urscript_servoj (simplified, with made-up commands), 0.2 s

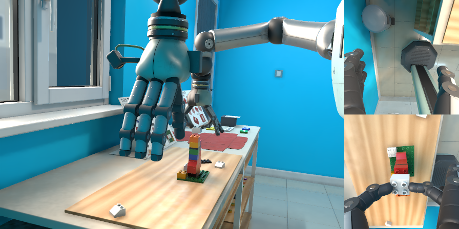R joints 114 54 -123 98 -76 12 -54, 533 -371 186, 1 0 -100, -100 -9 -1, 25, tips 0 -24 130, 23 87 141, 0 19 130, -23 78 145. L joints 138 58 -125 133 -80 22 -111, 395 289 279, 0 0 -100, 0 -100 0, 126, tips 0 76 145, 23 -74 147, 0 -74 147, -23 -74 147. Torso joints 746. Base. Camera 214 725 373, 36 -93 -12, -93 -36 5
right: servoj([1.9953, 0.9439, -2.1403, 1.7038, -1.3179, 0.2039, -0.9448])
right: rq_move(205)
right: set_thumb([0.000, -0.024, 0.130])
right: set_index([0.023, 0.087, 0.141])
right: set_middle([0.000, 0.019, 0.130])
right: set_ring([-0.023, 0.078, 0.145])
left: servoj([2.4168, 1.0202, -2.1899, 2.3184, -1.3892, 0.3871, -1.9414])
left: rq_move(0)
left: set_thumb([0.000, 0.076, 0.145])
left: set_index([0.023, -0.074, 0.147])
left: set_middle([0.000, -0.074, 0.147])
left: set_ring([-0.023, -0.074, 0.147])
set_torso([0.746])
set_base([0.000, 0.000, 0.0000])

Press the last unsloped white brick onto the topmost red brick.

right: servoj([1.9976, 0.9637, -2.1375, 1.7236, -1.3054, 0.1866, -0.9422])
right: rq_move(235)
right: set_thumb([0.000, -0.003, 0.117])
right: set_index([0.023, 0.089, 0.140])
right: set_middle([0.000, -0.010, 0.110])
set_base([0.000, 0.000, 0.0004])
